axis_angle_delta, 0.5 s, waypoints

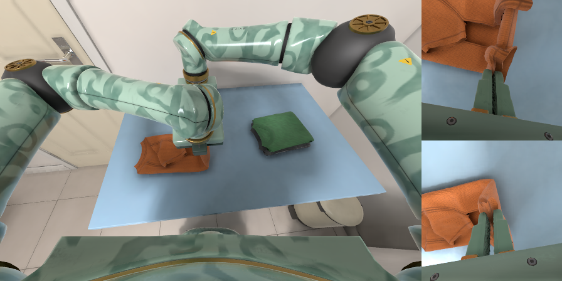R 517 38 151, -4 -1 -100, 9 -100 1, 7. L 380 29 150, 28 2 -96, 10 -100 1, 2. Base. Head 0 56. Camera 159 0 507, 56 0 -83, 0 -100 0

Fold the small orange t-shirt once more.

right position: -0.2 3.3 3.1; rotation: 0.90 -0.41 -0.17 0.1; gripper: 0.6
left position: -0.2 3.3 3.1; rotation: 0.99 0.12 0.08 0.5; gripper: 0.4
base: 0.0 0.0 0.0
head: 0.2 0.0
